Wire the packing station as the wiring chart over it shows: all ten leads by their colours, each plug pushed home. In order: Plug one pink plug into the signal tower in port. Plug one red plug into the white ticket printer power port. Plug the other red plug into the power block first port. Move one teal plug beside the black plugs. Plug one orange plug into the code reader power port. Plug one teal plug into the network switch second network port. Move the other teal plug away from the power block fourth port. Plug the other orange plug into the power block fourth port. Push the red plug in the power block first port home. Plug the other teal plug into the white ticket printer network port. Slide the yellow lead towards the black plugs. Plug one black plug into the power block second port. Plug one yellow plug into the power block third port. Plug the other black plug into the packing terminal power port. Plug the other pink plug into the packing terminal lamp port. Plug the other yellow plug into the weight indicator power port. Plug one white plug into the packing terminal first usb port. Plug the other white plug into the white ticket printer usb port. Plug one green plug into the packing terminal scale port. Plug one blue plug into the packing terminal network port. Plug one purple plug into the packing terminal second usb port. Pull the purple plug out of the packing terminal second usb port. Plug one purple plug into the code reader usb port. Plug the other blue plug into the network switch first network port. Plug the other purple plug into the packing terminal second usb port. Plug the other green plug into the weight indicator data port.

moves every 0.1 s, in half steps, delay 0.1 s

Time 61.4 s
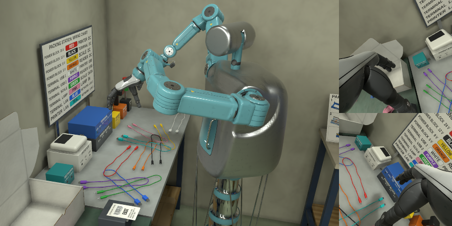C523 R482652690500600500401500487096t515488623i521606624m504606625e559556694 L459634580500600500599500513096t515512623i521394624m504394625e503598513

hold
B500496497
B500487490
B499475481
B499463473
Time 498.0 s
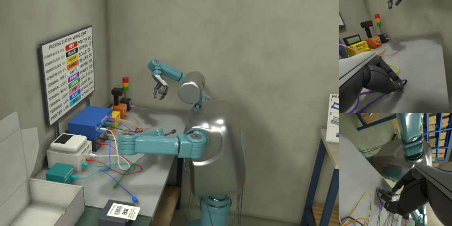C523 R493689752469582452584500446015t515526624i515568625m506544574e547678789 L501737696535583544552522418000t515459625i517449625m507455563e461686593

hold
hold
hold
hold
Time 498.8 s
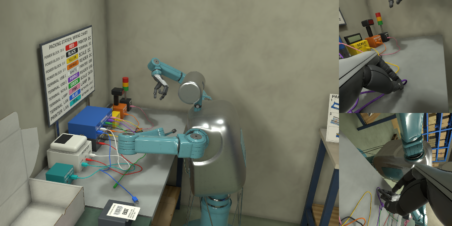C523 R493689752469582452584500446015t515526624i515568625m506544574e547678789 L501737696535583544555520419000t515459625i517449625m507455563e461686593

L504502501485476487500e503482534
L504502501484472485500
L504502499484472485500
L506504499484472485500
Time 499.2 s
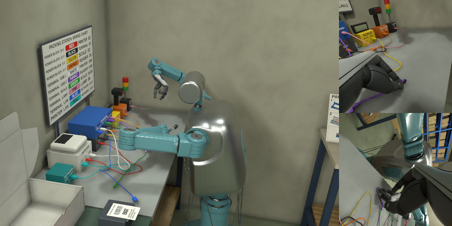C523 R493689752469582452584500446015t515526624i515568625m506544574e547678788 L502737696535584541569507428000t515459625i517449625m507455563e462683599

L504504499487474486500
L504502501489478486500
L502500502492484490500
L502500500494488493500
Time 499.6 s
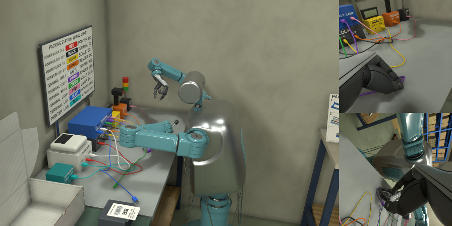C523 R493689752469582452584500446015t515526624i515568625m506544574e547678789 L503738695536584540581492442000t515459625i517449625m507455563e462682605

L502500500497494497500
hold
hold
hold
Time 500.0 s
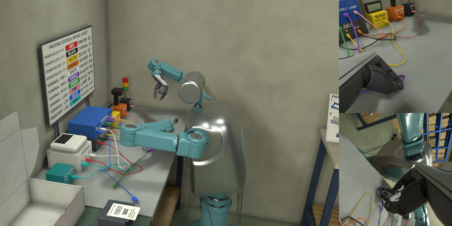C523 R493689752469582452584500446015t515526624i515568625m506544574e547678789 L503738695537584539584488447000t515459625i517449625m507455563e462682606

hold
hold
hold
hold
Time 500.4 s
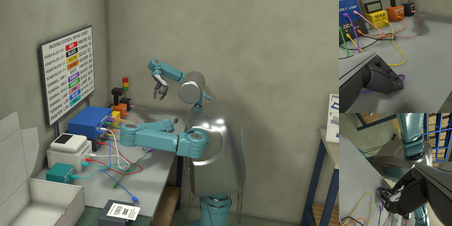C523 R493689752469582452584500446015t515526624i515568625m506544574e548678789 L503738695537584539584488447000t515459625i517449625m507455563e462682606

hold
hold
hold
hold
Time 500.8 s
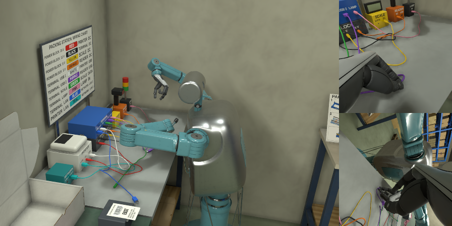C523 R493689752469582452584500446015t515526624i515568625m506544574e548678789 L503738695537584539584488447000t515459625i517449625m507455563e462682606

hold
hold
hold
hold
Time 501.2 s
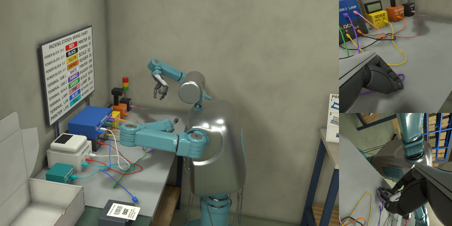C523 R493689752469582452584500446015t515526624i515568625m506544574e548678789 L503738695537584539584488447000t515459625i517449625m507455563e462682606

hold
hold
hold
hold
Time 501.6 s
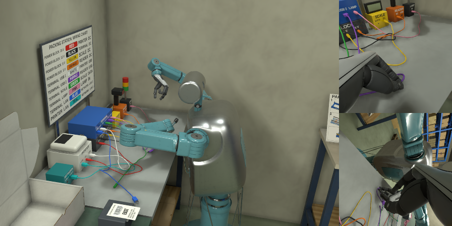C523 R493689752469582452584500446015t515526624i515568625m506544574e548678789 L503738695537584539584488447000t515459625i517449625m507455563e462682606

hold
hold
hold
hold
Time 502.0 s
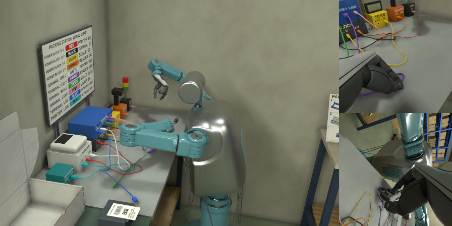C523 R493689752469582452584500446015t515526624i515568625m506544574e548678789 L503738695537584539584488447000t515459625i517449625m507455563e462682606

hold
hold
hold
L503500505500504500500
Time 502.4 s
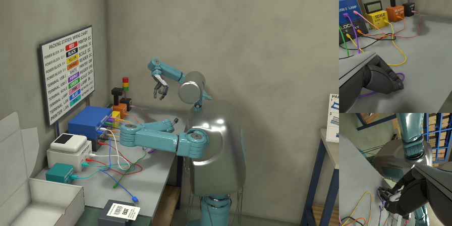C523 R493689752469582452584500446015t515526624i515568625m506544574e548678789 L503738695537584539584488447000t515459625i517449625m507455563e462682606

L507500513500508500500e503492512
L511500524500512500500e505490522
L517500531500518500500
L520500537500520500500
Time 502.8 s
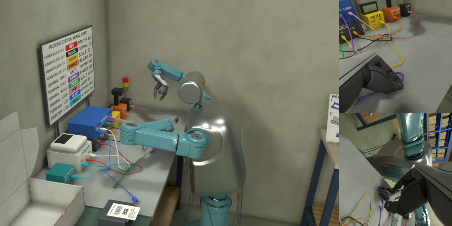C523 R493689752469582452584500446015t515526624i515568625m506544574e547678789 L505738698539584537581488443000t515459625i517449625m507455563e462681609

L518500535500520500500
L514500528500516500500
L510500518502510500500
L506500509
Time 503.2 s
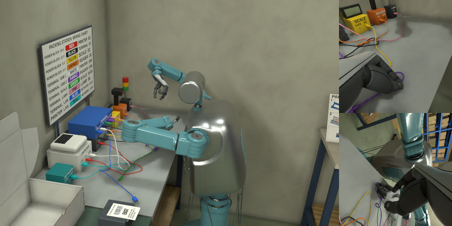C523 R493689752469582452584500446015t515526624i515568625m506544574e547678789 L509738705544584531572488432000t515459625i517449625m507455563e464680614

hold
hold
hold
hold
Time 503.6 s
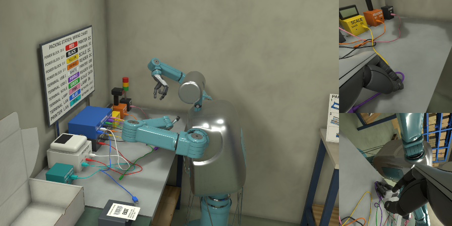C523 R493689752469582452584500446015t515526624i515568625m506544574e547678789 L509738706544584531571488431000t515459625i517449625m507455563e464681615

Lt501493497i501507497m500501502
Lt500506499i499493500m500501506
Lt500515500i498483500m500503508
Lt500517500i498482500m500501506
Li499486500m500500502
Lt500505500i500495500m500500502
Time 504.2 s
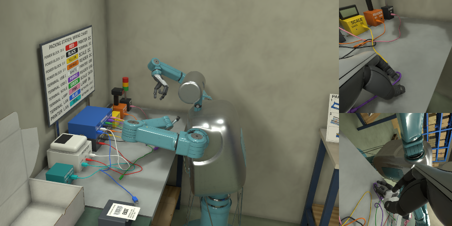C523 R493689752469582452584500446015t515526624i515568625m506544574e548678789 L509738706544584531571488431013t515473625i515433625m507457571e464681615

Lm500500502
Li500501500
Lm500499502
L500498500
L500488500
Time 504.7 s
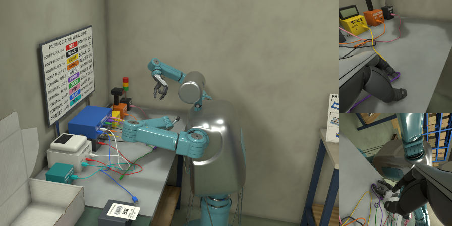C523 R493689752469582452584500446015t515526624i515568625m506544574e548678789 L509738706544584531571488431017t515476625i515431625m507457573e464681615

L498474500
L492448502e507452492
L486428503500502502500
L487444499503506503500
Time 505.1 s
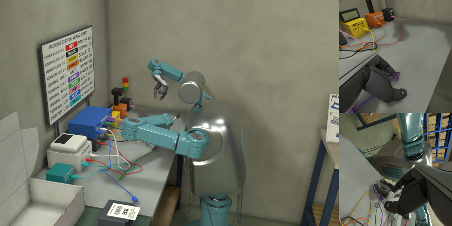C523 R493689752469582452584500446015t515526624i515568625m506544574e548678789 L508730706544584531571488431017t515476625i515431625m507457574e465672613

L490474492505510505500
L488488482510516508500
L482486475517522511500
L480484472519528512500
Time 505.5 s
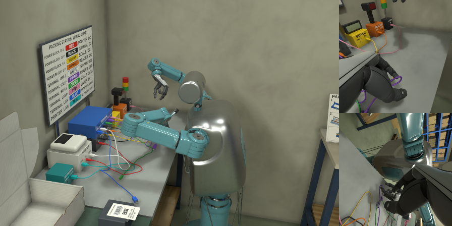C523 R493689752469582452584500446015t515526624i515568625m506544574e548678789 L506724704543585531566494425017t515476625i515431625m507457574e464671609

L479484470521530514500
L479482470523530513500
L479482468523530511500
L479484468522530509500e509484437
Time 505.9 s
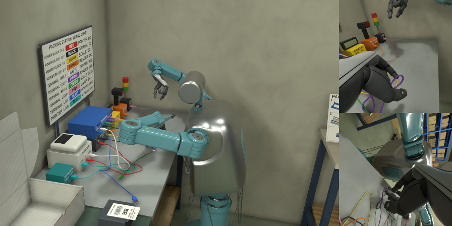C523 R493689752469582452584500446015t515526624i515568625m506544574e548678788 L502720698542584536549512414017t515476625i515431625m507457574e463673594

L479486470522532508500e516460450
L480484472524532505500e529418473
L476480473528530504500e543384499
L475480471528528504500
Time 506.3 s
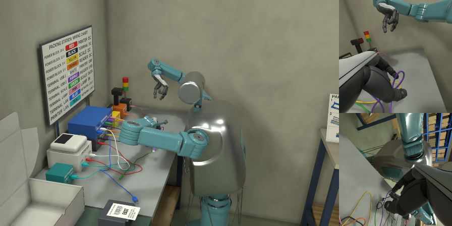C523 R493689752469582452584500446015t515526624i515568625m506544574e547678789 L497716691546579541525533409017t515476625i515431625m507457574e469658584

L477482468525532503500
L476484466523532501500
L477486462518532500500e498506492
L478490447510532500500e497514476
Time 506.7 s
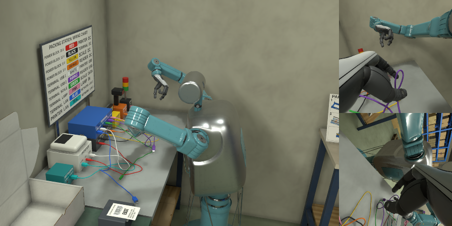C523 R493689752469582452584500446015t515526624i515568625m506544574e547678789 L492713685552573544506548412017t515476625i515431625m507457574e472651585

L477496431502534502500e500510473
L474498418495534503500e503510467
L474500409489536504500e504512462
L475502405487536507500e502520463
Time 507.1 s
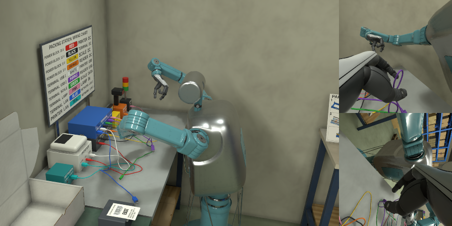C523 R493689752469582452584500446015t515526624i515568625m506544574e548678789 L487711671561572533485551415017t515476625i515431625m507457574e472654579

L473502405488536509500e500526463
L473500405488536509500e499534459
L475500405488536511500e499534465
L475502405490536510500e499536467
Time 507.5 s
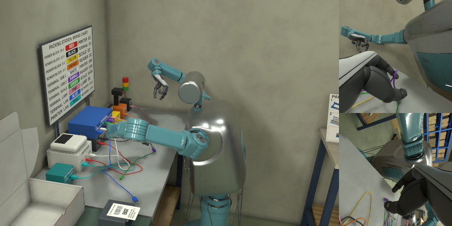C523 R493689752469582452584500446015t515526624i515568625m506544574e548678789 L482712650562578510461542418017t515476625i515431625m507457574e472659570

L476502407490536510500e500528473
L477500405490536512500
L479500404493536514500
L479502404493536514500
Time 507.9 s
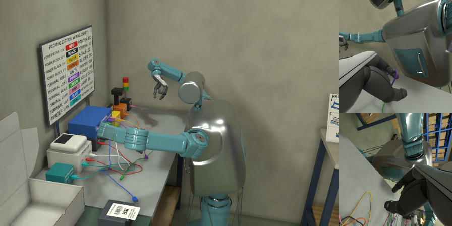C523 R493689752469582452584500446015t515526624i515568625m506544574e547678789 L476713628555583489438532428017t515476625i515431625m507457574e473665564

L479504404492534512500i500501500
L484512405488530509500
L490522404483524506500
L493530403478516503500e515506474
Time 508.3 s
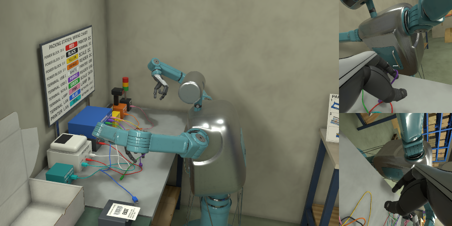C523 R493689752469582452584500446015t515526624i515568625m506544574e547678789 L472714607543586472421521443017t515476625i515431625m507457574e476665559

L497538400474510502500e516508472
L499542400472508502500e516512472
L497542402472508502500i500501500
L497544411474506502500
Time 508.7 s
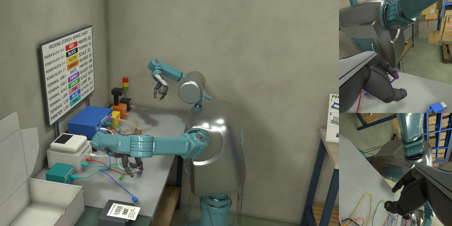C523 R493689752469582452584500446015t515526624i515568625m506544574e547678789 L471723582538578451416509447017t515476625i515431625m507457574e480668552

L500544422478504503500
L500538445484504501500
L500528469
L499516488496502501500
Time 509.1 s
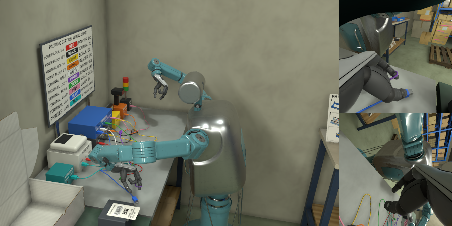C523 R493689752469582452584500446015t515526624i515568625m506544574e547678789 L470730568537572440414501449017t515476625i515431626m507457574e481671549

hold
hold
L500500500
hold
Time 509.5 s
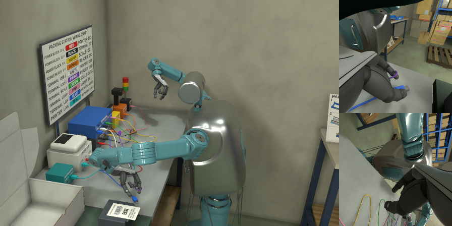C523 R493689752469582452584500446015t515526624i515568625m506544574e547678789 L470732567536570439414500449017t515476625i515431626m507457574e481672549

hold
R497502495500506500500i500498500
R493504487500512502500t500507499i501492498m500500499 Li501501500
R488506480499522504500t500502500i500497499m500500501 Li501501499
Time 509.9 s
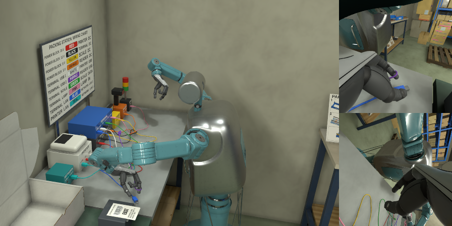C523 R493689751468582452583500445015t515526624i515567625m506544574e548678789 L470732567536571439414500449017t515476625i515431626m507457574e481672549

R482508473499530504500t500500501i500502500
R479510468499534506500
R478510464501536506500
R477510462501538506500
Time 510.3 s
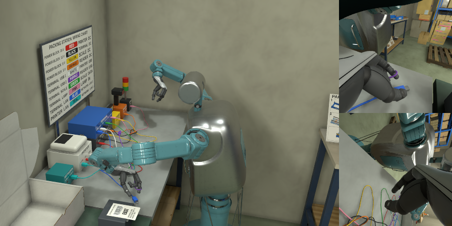C523 R488691745455580461568503427013t515527625i516566625m507544575e553680790 L470732567536571439414500449017t515476625i516432625m507457574e481672549

R477510462501538506500
R476510462499538506500 Li500500501
R476510462501538506500
R476510462501538506500
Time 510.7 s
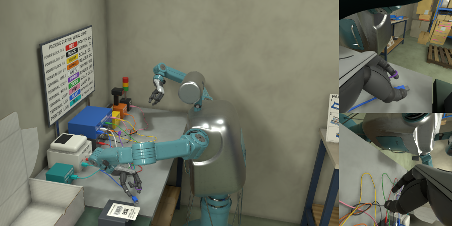C523 R483693739444579474548506413013t515527625i516567625m507544575e556681790 L470732567536571439414500449017t515476625i515431625m507457574e481672549

R476510462502538508500
R476510462504538507500e500490502 Li500502500
R475510460503538505500e494488499
R473510461503538505500e481486496
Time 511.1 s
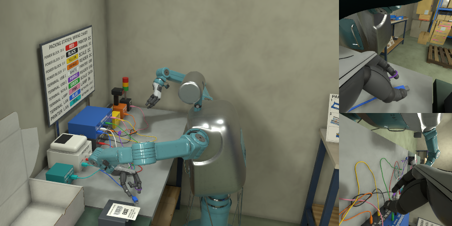C523 R478695732436577493522510403013t515527625i516567625m507544575e557680790 L470732567536571439414500449017t515476625i515431626m507457574e481672549

R473512461503538503500e472484494
R473510461505538503500
R473510461505536505500 Li500501499
R473512461505536505500
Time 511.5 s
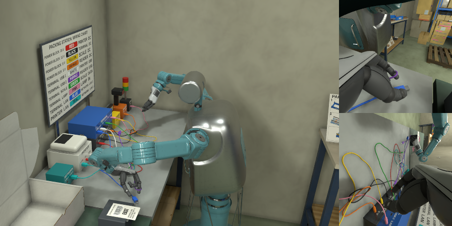C523 R472697724435575513494513401013t515527625i516567625m507544575e551676789 L470732567536571439414500449017t515476625i515432626m507457574e481672549

R473512461505538503500
R471510461505538503500
R471510461505538503500
R471510461505538503500e422460451
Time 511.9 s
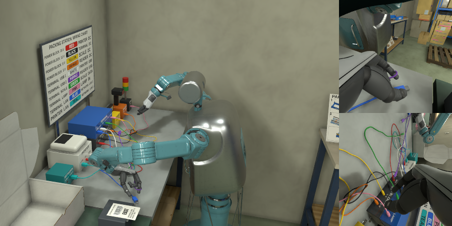C523 R466700717440572534468516407013t515527625i516567625m507544575e537670784 L470732567536571439414500449017t515476625i515432625m507457574e481672549

R469510462505538503500e423460445 Li500500501
R469510462504538501500e423464437
R471510461504536501500e426470430
R469510462506536501500e430470421 Li501500500
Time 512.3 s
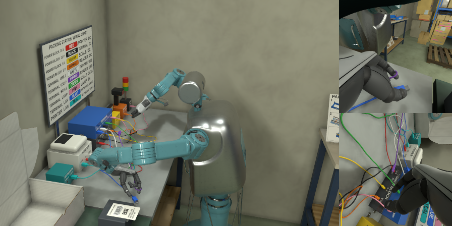C523 R459702709453570554440519422013t515527625i516567625m507544575e516660768 L470732567536571439414500449017t515476625i515431626m507457574e481672549

R469512462506536501500
R469512462506538501500 Li501501499
R468510464506538499500
R468510464506536499500
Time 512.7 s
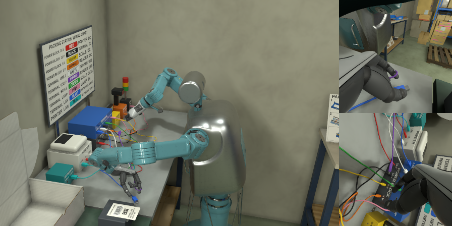C523 R454704702467568566424522439013t515527625i516567625m507544575e506657755 L470732567536571439414500449017t515476625i515431626m507457574e481672549

R468512464506536499500
R470512464506536499500
R468512464504536499500
R468510464504536499500
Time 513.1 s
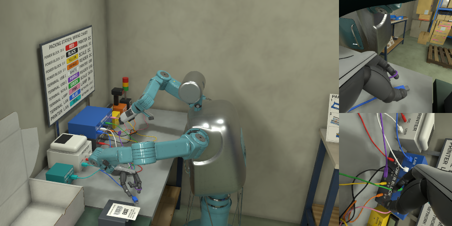C523 R447707694490565576409526467013t515527625i516567625m507544575e495658732 L470732567536571439414500449017t515476625i516431625m507457574e481672549

R468512466505534497500 Li499500500
R471516469505532497500e479534423
R476520474503528497500e482542434
R482520483502518500500e488532455
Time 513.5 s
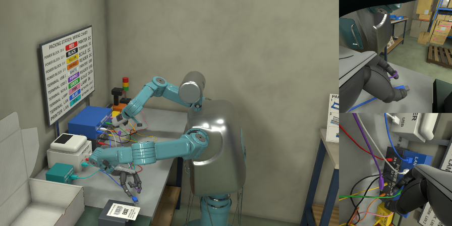C523 R442709688509562578405529489013t515527625i516567625m507544575e491662718 L470732567536571439414500449017t515476625i515431625m507457574e481672549

R490516490502510502500e492526473
R497510495
Li501501501
R500500500
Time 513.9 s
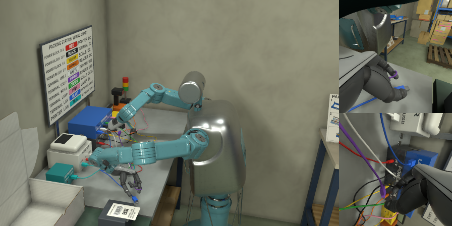C523 R440713685517561577404529499013t515527625i516567625m507544575e489668711 L470732567536571439414500449017t515476625i514431625m507457574e481672549

hold
hold
Li500501499
hold
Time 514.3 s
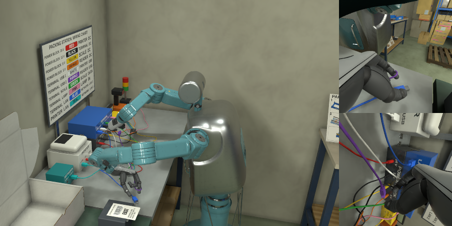C523 R440713685517561577404529498013t515527625i516567625m507544575e489668712 L470732567536571439414500449017t515476625i515431626m507457574e481672549

Li500501499
hold
hold
hold
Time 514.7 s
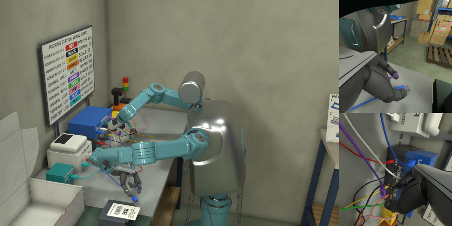C523 R440713685517561577404529498013t515527625i516567625m507544575e489668712 L470732567536571439414500449017t515476625i515432625m507457574e481672549

hold
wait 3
R503502485497492507500t500502499i500499500
R504504472497482515500t500504499m500500499
R507508468498478517500t500508498i500495499m500500498 Li501500501
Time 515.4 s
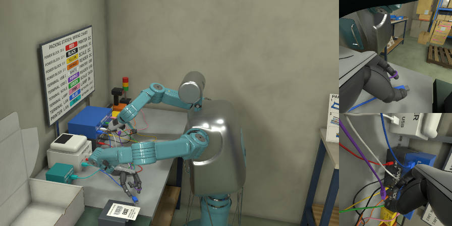C523 R440713683512562577404526494012t515528624i516566625m507544575e490668712 L470732567536571439414500449017t515476625i515432625m507457574e481672549

R508516472498478517500t500499500i499500500m499500500
R504522481499484513500t500503499i500497499m500500499e494522511
R502524489498492509500t500497501i500501501m500500501e491530508
R501524496t500501500i500499500
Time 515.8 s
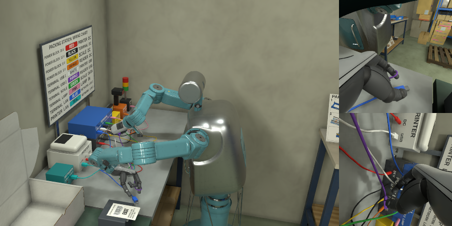C523 R441717678494564577403514480007t515532623i516564625m506544573e489671714 L470732567536571439414500449017t515476625i516431626m507457574e481672549

R500520500t501506499i501494499m500500498 Li500501499
R500514500t500499500i499500500m500500501
R500510500i499502501m500500501e498514500
R500506500t499495501e498512500
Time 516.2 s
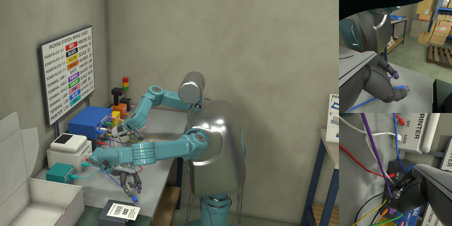C523 R441720678493564576403514480005t516533623i516562625m506544574e488673715 L470732567536571439414500449017t515476625i516431625m507457574e481672549

R500502500e498508500
Li499501500
hold
hold
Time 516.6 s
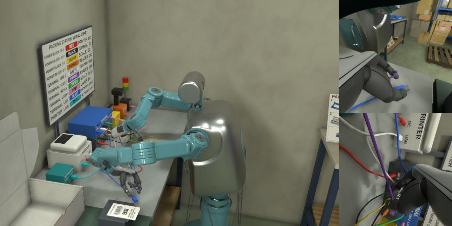C523 R440721678494564576403514480010t515529624i515565626m506544574e488675715 L470732567536571439414500449017t515476625i515431625m507457574e481672549

hold
hold
Li501501500
R502500500
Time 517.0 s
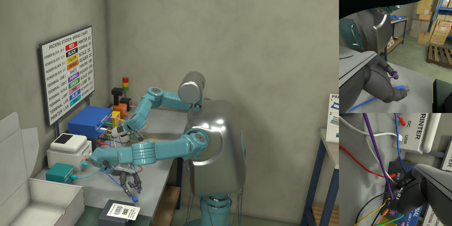C523 R440721678494564576403514480010t515529624i515565626m506544574e488675715 L470732567536571439414500449017t515476625i514431625m507457574e481672549

hold
hold
hold
Rt500505500i501494500
hold
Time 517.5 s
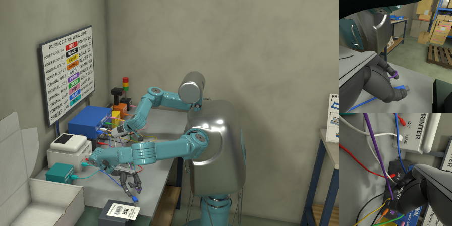C523 R441721678494564576403514480010t515529624i515565626m506544574e488675715 L470732567536571439414500449017t515476625i515431625m507457574e481672549

Rt500505500i501493500
Rt500504500i501494500
Rt500504500i501494500
Rt500504500i501493499
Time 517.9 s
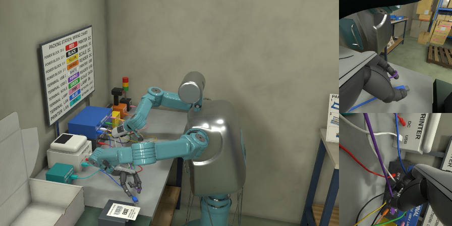C523 R441721678494564576403514480000t515535624i516556626m506544574e488675715 L470732567536571439414500449017t515476625i515431625m507457574e481672549

Rt500504500i501494499
Rt500505500i501494499
Rt500506500
Rt500507499i501494498
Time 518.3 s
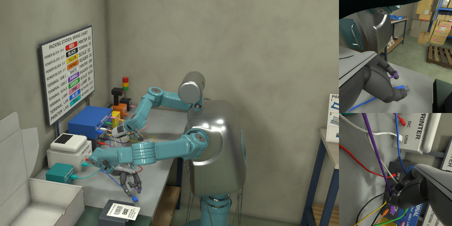C523 R441721678494564576403514480000t515537625i517552626m506544574e488675715 L470732567536571439414500449017t515476625i515431625m507457574e481672549

Rt500507498i500494498m500500499
Rt500511496i501489496m500500497
Rt501517494i502484494
Rt501518494i503484494m500500497
